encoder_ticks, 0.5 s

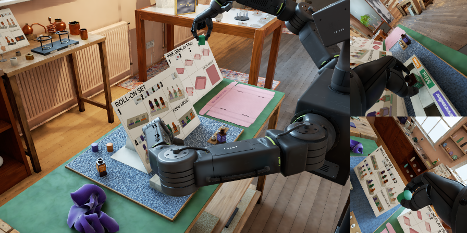R joints 126 34 -99 74 108 -72 12, 595 -140 1303, 0 -1 -100, 87 50 0, 18, tips 13 23 104, 20 54 105, 5 54 104, -9 36 47, -18 35 42. L joints 84 53 -100 97 116 -51 -56, 493 161 945, 0 0 -100, -6 100 0, 25, tips 13 -13 105, 12 -65 105, 5 -36 58, -9 -34 50, -19 -33 46. Torso joints 765. Base. Camera -43 885 1678, 51 -68 -52, -80 -60 0
3477,2439,919,2893,3274,1225,2183,18,13,23,104,20,54,105,5,54,104,-9,36,47,-18,35,42,3001,2648,911,3147,3364,1471,1406,25,13,-13,105,12,-65,105,5,-36,58,-9,-34,50,-19,-33,46,765,0,0,2048

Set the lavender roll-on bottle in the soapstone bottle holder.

3479,2436,920,2886,3277,1221,2179,3,14,37,100,19,46,102,5,49,103,-9,36,47,-18,35,42,3131,2615,825,3286,3184,1589,1835,26,13,-13,105,13,-66,106,5,-36,63,-9,-34,55,-18,-33,48,761,0,0,2048
